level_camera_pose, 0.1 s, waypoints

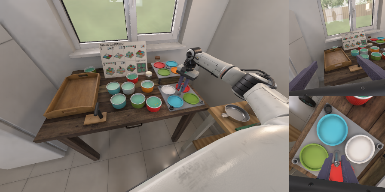R 273 476 541, 0 100 0, -63 0 78, 26. L -444 207 -15, -5 22 97, 100 1 5, 128. Base. Camera 546, 0 72 70, 100 0 0
R568619385500600500437500578026 L389552246495522597600501505128 B500500500

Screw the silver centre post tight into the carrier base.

R568619385500600500423500564000
